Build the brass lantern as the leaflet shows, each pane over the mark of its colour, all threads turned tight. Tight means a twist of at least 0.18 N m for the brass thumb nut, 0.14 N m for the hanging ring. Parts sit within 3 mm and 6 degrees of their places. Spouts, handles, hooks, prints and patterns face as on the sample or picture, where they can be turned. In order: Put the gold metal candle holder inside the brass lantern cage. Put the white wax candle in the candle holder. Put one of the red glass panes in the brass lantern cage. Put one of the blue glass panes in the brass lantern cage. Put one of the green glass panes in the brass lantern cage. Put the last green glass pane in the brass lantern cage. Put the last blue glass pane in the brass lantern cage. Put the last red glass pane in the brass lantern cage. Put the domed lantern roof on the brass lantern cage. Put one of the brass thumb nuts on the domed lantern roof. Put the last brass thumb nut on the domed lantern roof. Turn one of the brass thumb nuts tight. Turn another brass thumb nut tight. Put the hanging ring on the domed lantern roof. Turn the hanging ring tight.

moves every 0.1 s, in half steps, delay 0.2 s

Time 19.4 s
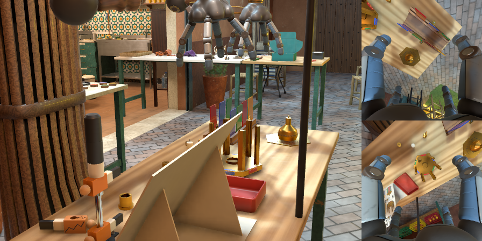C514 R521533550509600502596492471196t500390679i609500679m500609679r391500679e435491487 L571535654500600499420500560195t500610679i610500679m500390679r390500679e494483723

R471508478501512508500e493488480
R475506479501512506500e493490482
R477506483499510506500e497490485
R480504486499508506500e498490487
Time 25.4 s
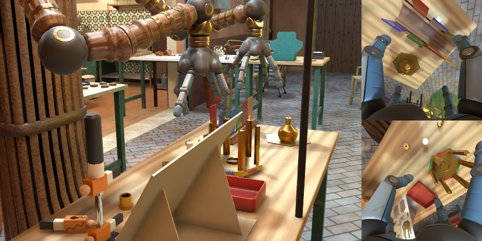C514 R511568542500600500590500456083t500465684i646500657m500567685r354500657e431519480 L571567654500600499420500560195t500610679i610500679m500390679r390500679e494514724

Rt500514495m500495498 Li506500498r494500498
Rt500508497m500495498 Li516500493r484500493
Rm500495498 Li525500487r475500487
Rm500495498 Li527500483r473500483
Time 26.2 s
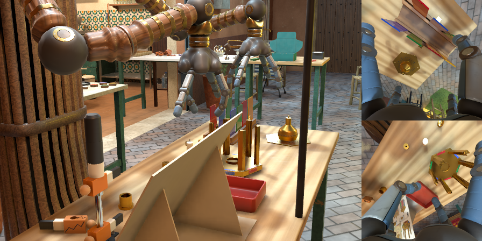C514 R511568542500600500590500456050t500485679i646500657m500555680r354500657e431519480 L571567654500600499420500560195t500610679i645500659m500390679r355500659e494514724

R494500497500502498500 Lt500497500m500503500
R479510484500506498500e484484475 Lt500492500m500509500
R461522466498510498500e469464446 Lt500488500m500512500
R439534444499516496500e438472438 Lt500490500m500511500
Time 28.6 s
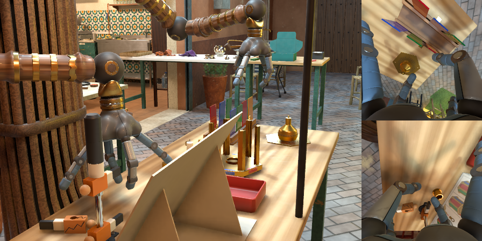C514 R458602492507599490555488417048t500485679i646500657m500552679r354500657e356517465 L571566654500600500420500560056t500544679i645500659m500468679r355500658e495514724

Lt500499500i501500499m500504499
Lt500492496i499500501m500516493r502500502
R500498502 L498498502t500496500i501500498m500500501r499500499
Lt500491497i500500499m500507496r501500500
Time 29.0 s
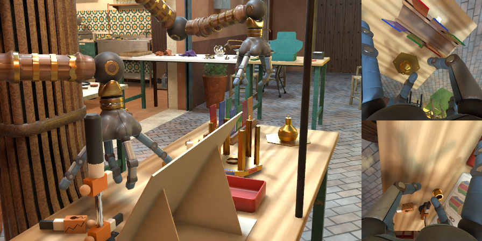C514 R458602492507599490555488417048t500485679i646500657m500552679r354500657e356517465 L571566654500600500420500560039t500534678i644500659m500475677r355500659e495514724

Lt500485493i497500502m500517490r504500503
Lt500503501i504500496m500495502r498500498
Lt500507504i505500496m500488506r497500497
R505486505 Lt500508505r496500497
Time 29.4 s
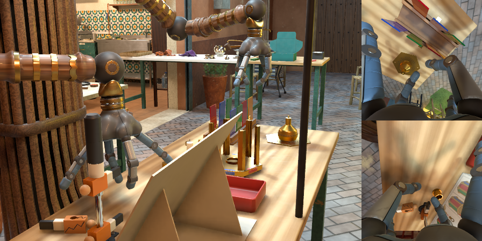C514 R458602493507599490555488417048t500485679i646500657m500552679r354500657e356517465 L571566654500600500420500560014t500520673i638500665m500486671r362500664e494514724

R518460513 Li505500496r497500497
R535430519e547496486 Li504500496r495500496
R551404522e568494482 Lr495500496
R564392516e585492481 Li504500497r492500493
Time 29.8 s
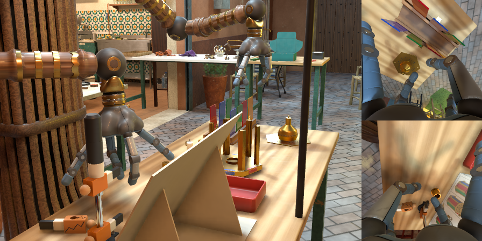C514 R461596494507599490555488417048t500485679i646500657m500552679r354500657e361516464 L570566654500600500420500560039t500530679i643500660m500471678r361500663e494514724

R571390503e591488478 Li503500497r496500496
R558412493500486500500 Li503500497
R532452492500464500500 L498498500
R512482492500448500500
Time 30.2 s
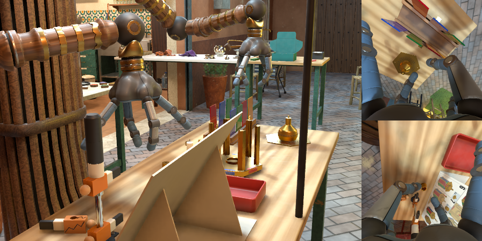C514 R476573497507599490556488418048t500485679i646500657m500552679r354500657e377513459 L571567654500600500420500560039t500530679i645500658m500471678r355500658e494514724

R501492494500440500500
R501494496500438500500e500448467
R503494494500438498500
R503494494500438498500
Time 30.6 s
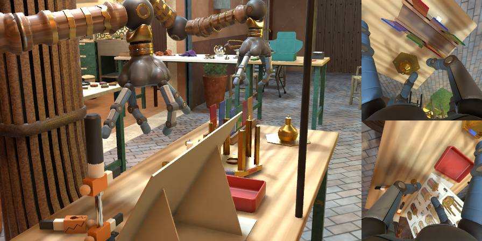C514 R479569495510599493584488446048t500485679i646500657m500552679r354500657e379503452 L571566654500600500420500560039t500530679i646500658m500471678r354500658e494514724

R503494494500440500500
R503492494500440500500
R503492496500440500500e510452477
R503494496500438500500e512452480
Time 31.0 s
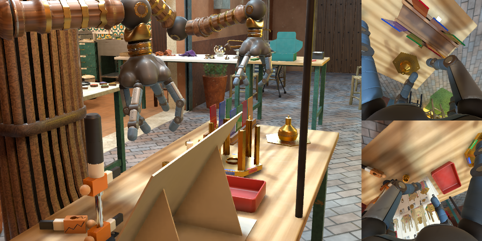C514 R480568494512599499599488496048t500485679i646500657m500552679r354500657e379493447 L571567654500600500420500560039t500530679i646500658m500471678r354500658e494514724

R503496494502438500500
R503496494502440500500
R503494494500440500500
R503494494500438500500
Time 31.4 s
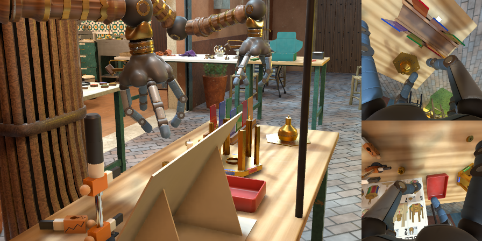C514 R481567494511599505590488541048t500485679i646500657m500552679r354500657e381483443 L571567654500600500420500560039t500530679i646500658m500471678r354500658e494514724

R503496494500438500500e523462488
R503496494500440498500
R503496492500440500500
R503496492500440500500
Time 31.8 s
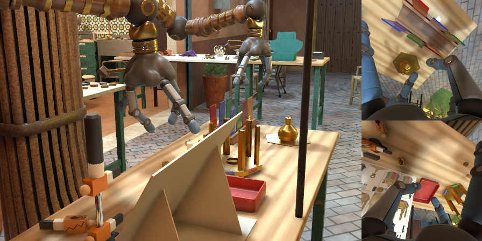C514 R482567493508599509566488574048t500485679i646500657m500552679r354500657e385475441 L571567654500600500420500560039t500530679i646500658m500471678r354500658e494514724

R503498494500438500500
R501498494500438500500e527470495
R503498494500440500500
R503498492500440500500
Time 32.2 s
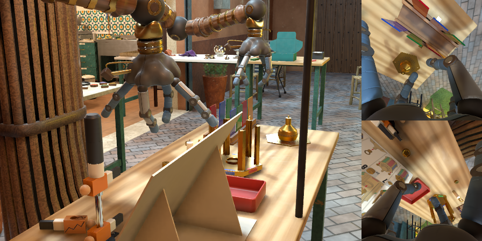C514 R483566491502599512520488597048t500485679i646500657m500552679r354500657e390469440 L571567654500600500420500560039t500530679i646500658m500471678r354500658e494514724

R503500494500438500500
R501500494500438500500
R501500492500440500500e532482502
R501500492500440500500e530480502
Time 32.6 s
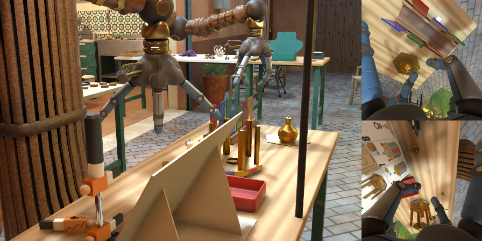C514 R484566490497599512479488597048t500485679i646500657m500552679r354500657e396465440 L571567654500600500420500560039t500530679i646500658m500471678r354500658e494514724

R501500494500440498500e530484504
R501502494500438498500
R501502494500438500500
R500506488498444500500
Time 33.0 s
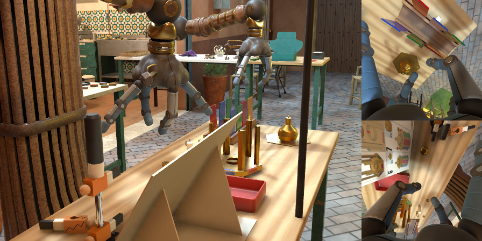C514 R484567488492599510438488577048t500485679i646500657m500552679r354500657e401461440 L571567654500600500420500560039t500530679i646500658m500471678r354500658e494514724

R500516478498452500500
R495542462500468500500e509514504
R486578443500486500500e493532503
R477604437e483554505
